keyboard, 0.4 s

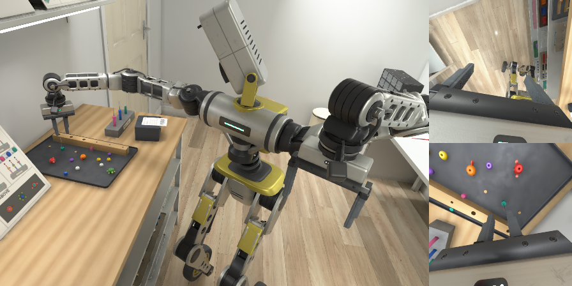R -563 650 1064, 1 100 0, -83 1 -56, 27. L 231 368 418, 0 100 0, -81 0 58, 110. Base. Camera 742, 5 52 85, 99 -10 0

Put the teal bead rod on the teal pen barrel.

R> a5 f5 s8 q4
